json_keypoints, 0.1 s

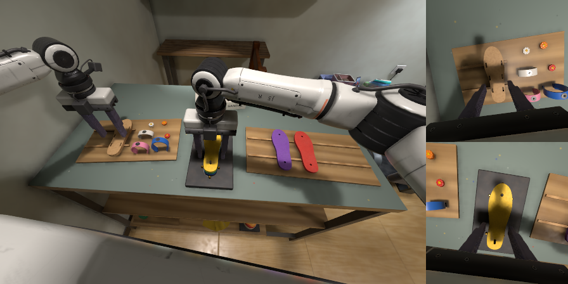R 422 67 56, 0 0 -100, 11 -99 0, 62. L 443 424 64, -1 1 -100, 21 -98 -2, 60. Base. Head 10 52. Camera 144 13 473, 61 11 -78, 17 -98 0
{"right": {"points": [422.4, 67.3, 175.7, 417.4, 107.9, 55.6, 426.9, 26.1, 55.7]}, "left": {"points": [443.9, 422.7, 183.9, 451.6, 385.5, 63.3, 435.0, 463.4, 64.6]}, "base": [0.0, 0.0, 0.000], "head": [0.175, 0.899]}

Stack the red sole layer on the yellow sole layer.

{"right": {"points": [423.1, 64.4, 187.7, 418.0, 105.0, 67.6, 427.4, 23.2, 67.8]}, "left": {"points": [444.1, 422.9, 184.0, 451.8, 385.7, 63.4, 435.1, 463.6, 64.6]}, "head": [0.174, 0.899]}
